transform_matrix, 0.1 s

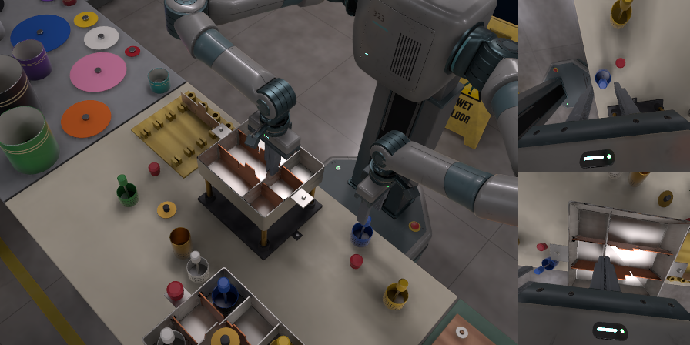R 519 -38 1021, 0 0 -100, 0 -100 0, 1. L 404 200 954, 1 0 -100, 100 0 1, 50. Base. Camera 1089 481 2111, -40 -40 -82, -71 70 1
right matrix: 1.000 -0.003 0.002 0.519 -0.003 -1.000 0.000 -0.038 0.002 0.000 -1.000 1.021; gripper: 0.001
left matrix: 0.005 1.000 0.005 0.404 1.000 -0.005 0.000 0.200 0.000 0.005 -1.000 0.954; gripper: 0.050
base: 0.000 0.000 0.000

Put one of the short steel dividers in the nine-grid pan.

right matrix: 1.000 -0.004 0.003 0.519 -0.004 -1.000 0.000 -0.038 0.003 0.000 -1.000 1.021; gripper: 0.015
